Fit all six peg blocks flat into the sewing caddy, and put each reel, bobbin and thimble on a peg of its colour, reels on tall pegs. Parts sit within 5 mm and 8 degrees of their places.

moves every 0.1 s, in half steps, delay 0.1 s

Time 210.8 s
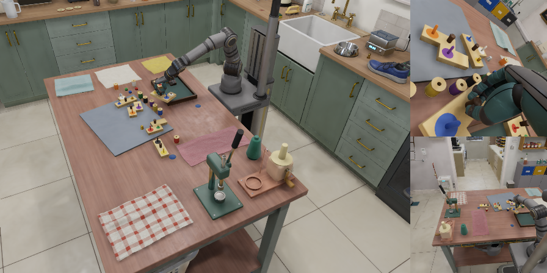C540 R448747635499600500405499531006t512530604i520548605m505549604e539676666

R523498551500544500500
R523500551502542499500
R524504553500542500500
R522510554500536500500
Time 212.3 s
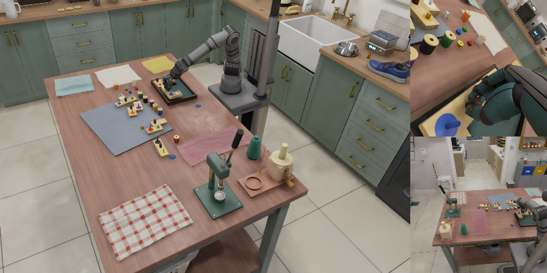C540 R457752653499600500428499570006t512530604i520548605m505549604e542674669

R496508502
R498508501
R498508501
R498510501
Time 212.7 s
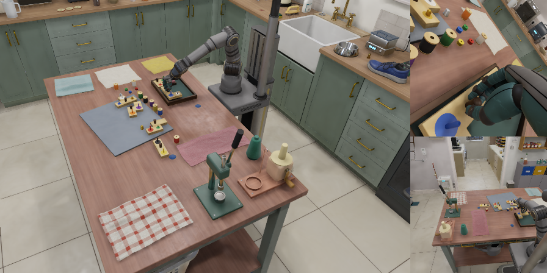C540 R456753653500600500429500570006t512530604i520548605m505549604e542675667

R497512499
R497514499
R497512497
R498510496
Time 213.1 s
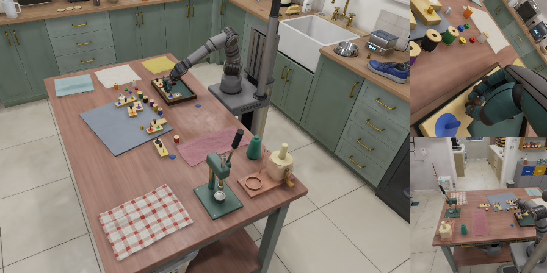C540 R456756653500600500429500570006t512530604i520548605m505549604e541675666

R498510494
R498510496
R497508499
hold
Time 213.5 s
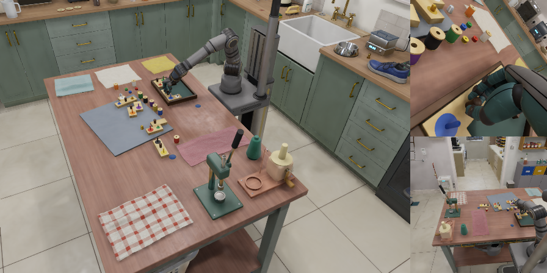C540 R456758652500600500429500570006t512530604i520548605m505549604e541676664

hold
R498498501t501511497i499494498m500496499
R498496501t500504499i500498499m500498499
Rt500499500i500501500m500501500
Rt500499500i500501500
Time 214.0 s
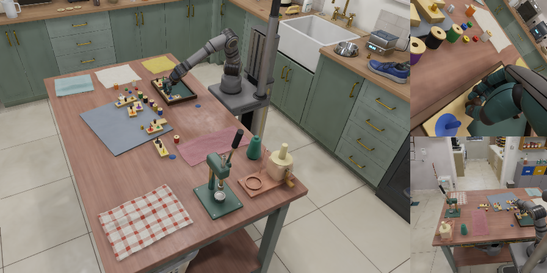C540 R456758652500600500429500570007t512529604i520548605m504550605e541676664

R500498500t500498500i500502500m500502500
R500496500t500498500i500502500m500502500
R500488500t500495500i500506500m500505500
R499476498t500494500i500508500m500507500
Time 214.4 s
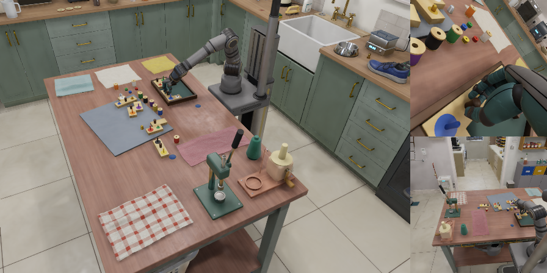C540 R456757652500600500429500570012t512527604i520551605m505552605e541676664

R499460483500498500500t501495500m501505500
R499450461500494500500
R499458435499482503500t501498500
R500476416500470506500
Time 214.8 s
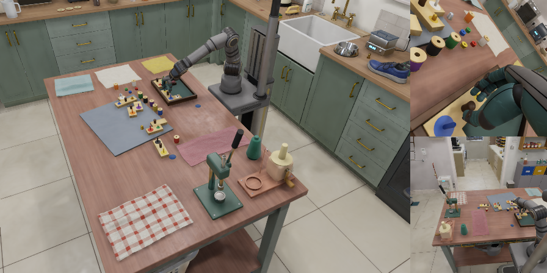C540 R456751648500600500428500569024t513521604i520558605m505558605e542675666

R501492409499460509500
R501498409499456509500
R501500413497456508500
R500500416499456507500
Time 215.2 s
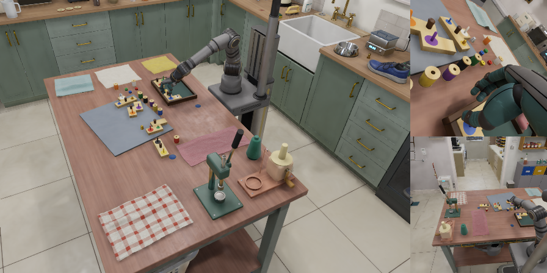C540 R456748633495600500414496552025t513520604i520559605m505558605e543676664

R500500416499458509500
R500498416498458510500
R500498416498456510500
R500498418498456510500
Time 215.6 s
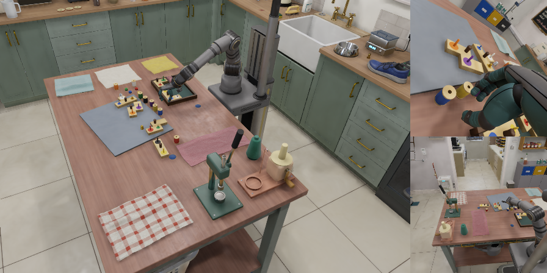C540 R456748616490600497404492526025t513520604i520559605m505558605e543677661

R500498416499456509500
R500500416499458507500
R500500416499458507500
R499500418497456508500
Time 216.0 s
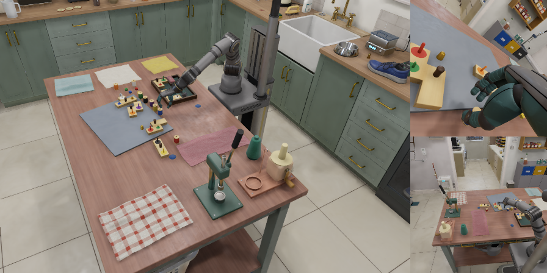C540 R457748600486599493401486499025t513520604i520559605m505558605e542679658

R500498416498456510500
R500498418498456510500
R500498416498458510500
R499500418497458508500
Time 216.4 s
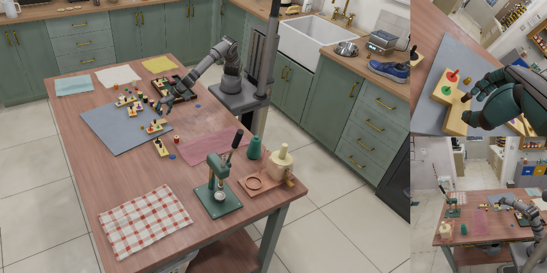C540 R457748584483598489406481472025t513520604i520559605m505558605e539683655

R498500416497456508500
R498498416499456507500
R500498416499456509500
R500498418499456509500
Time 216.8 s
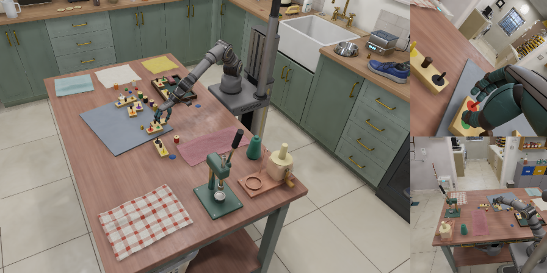C540 R457748568482597483418476447025t513520604i520559605m505558605e532687652

R500500416497456508500
R499500414497458508500
R498506412497464508500
R498512416498472505500
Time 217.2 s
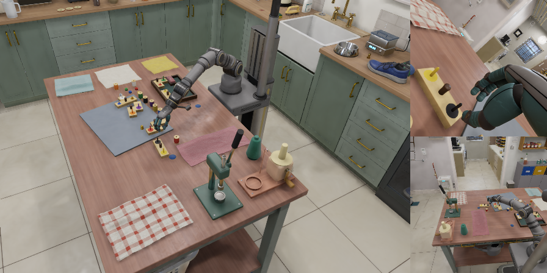C540 R457748552483596478437472427025t513520604i520559605m505558605e521697649

R498522442
R499528470498494501500
R498518490
hold
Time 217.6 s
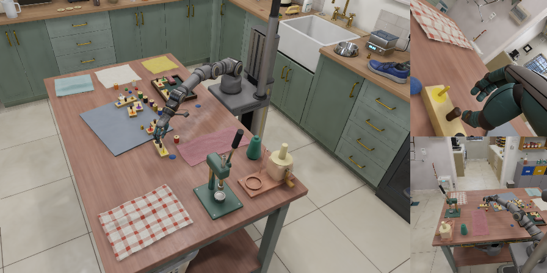C540 R457751540483595475447470420025t513520604i520559605m505558605e517715642

hold
hold
R501506502
R501514502
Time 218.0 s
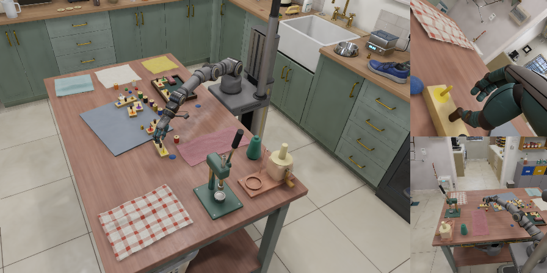C540 R457753540483595475448470420025t513520604i520559605m505558605e517716641

R501526502500498500500
R501534502
R501532502
R499526503
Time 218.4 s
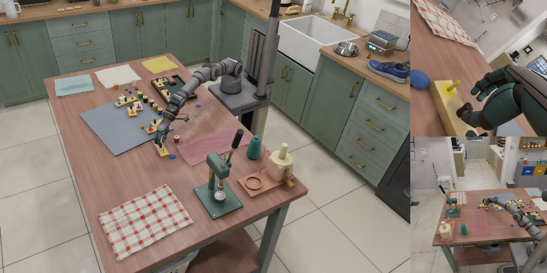C540 R457758540483595475448470420025t513520604i520559605m505558605e517716641

R499514503498500501500
hold
hold
hold
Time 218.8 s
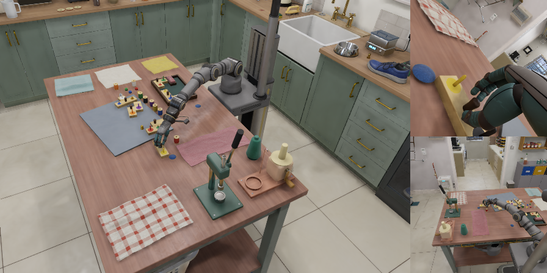C540 R457761540483595474449469420025t513520604i520559605m505558605e516716642

R500500500t500502500i500498500m500498500
R500502500t500504500i500496500m500496500
Ri500496500
R499502503t500504500i500496500m500496500
R499500503t500503500i500495500m500496500
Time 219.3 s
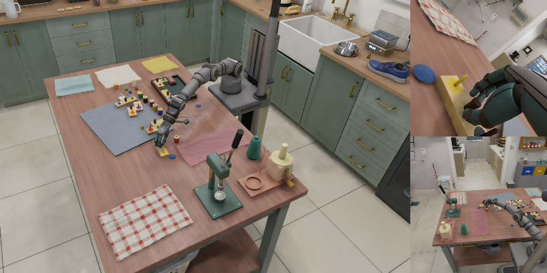C540 R457761539483595474449469420018t513524604i520555605m505554605e516717641

Rt500503500
Rt500503500i500496500m500497500
Rt499503500
Rt500504499
Rt500508497i499497498m500497498
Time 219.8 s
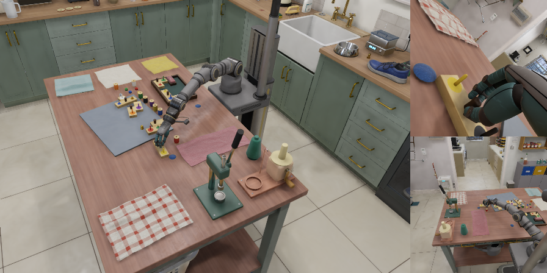C540 R457761540483595474449469420011t513527604i520550605m505551605e516717641

Rt501507498i499497499
Rt501507498i499497499m500496498
R499492503t501507498
R502484504t500508498i499496499m499495499
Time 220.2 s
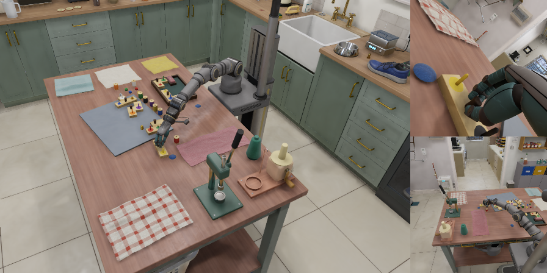C540 R457761540483595474449469420009t513528604i520549605m506551604e516717641

R502470504
R502462506i500496499
R502456506t500509497i500495498m500495498
R503456507
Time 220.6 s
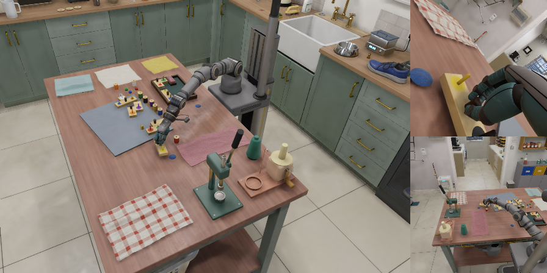C540 R458757540483595474448469420008t513529604i519549605m505550605e517715642

R500464506
R500474506
R500486504
hold
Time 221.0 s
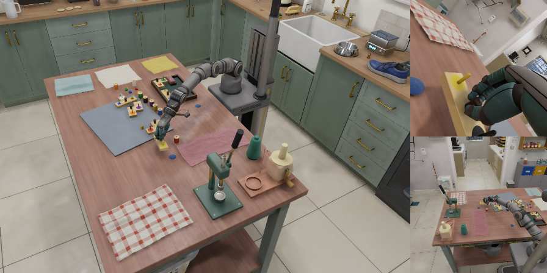C540 R458751541483595474448469420007t513529604i520548604m505550605e517711643

hold
hold
R499488503
R499476507
R500464522
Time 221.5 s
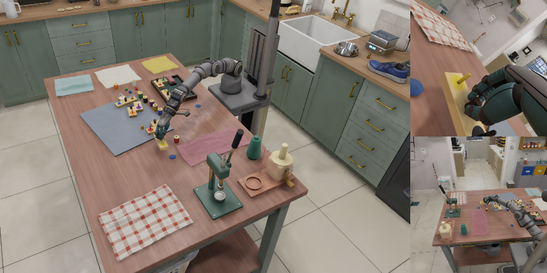C540 R458750541483595474448469420007t513529604i520547604m505550605e517711643

R503460538
R503464566i499497499m500494497
R507474590502498499500
R508486614
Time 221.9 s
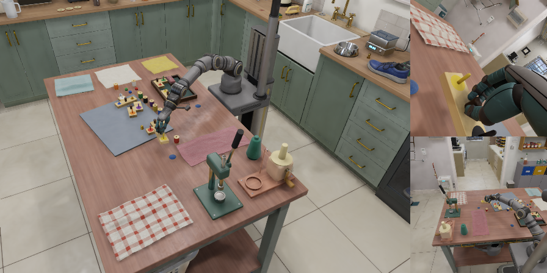C540 R459743547483595474449469420007t513529604i520548604m505550605e518701649

R511494621504496498500t500511496i499496499
R511500625t500513496m499493498
R509500626506496498500t500514495i499495498m499492497
R510500628
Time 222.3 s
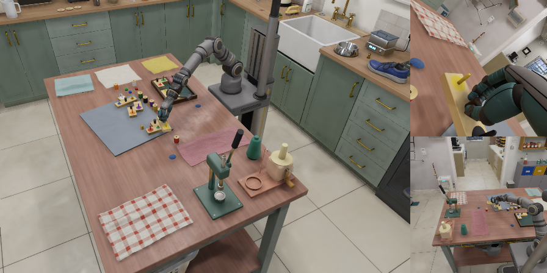C540 R460742568483595475450470419007t513529604i520548605m505550604e520684666

R510498628t500514495i499494498
R509500626503498497500
R509500626503496497500
R508498624504496498500
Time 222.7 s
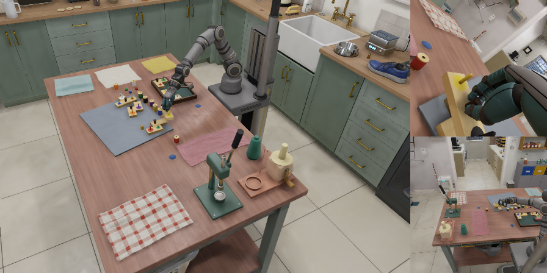C540 R462742591484596476451471418006t513529604i520547604m504549605e523676684

R507498627504496498500
R507498627
R507496627503496497500
R509494626
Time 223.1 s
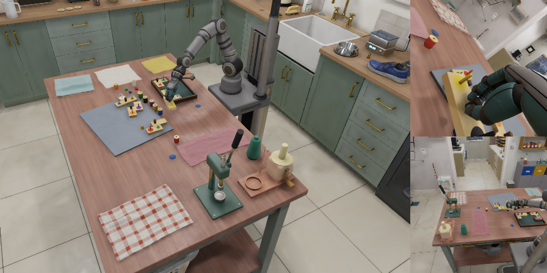C540 R464743614485596478452474416006t513529604i520547604m504549605e527674703

R508494624502496499500
R506494625502496499500
R506494625
R507494627504498498500
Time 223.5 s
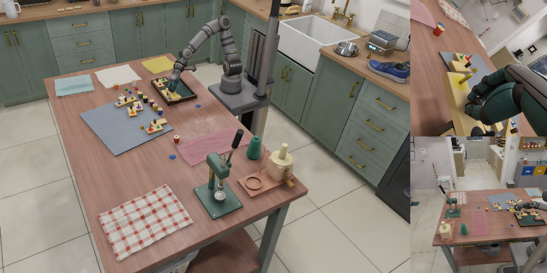C540 R465742637486597480454475415006t513529604i520547604m504549605e535678722

R507496627504498498500
R507496627
R505496628502496499500
R505494628
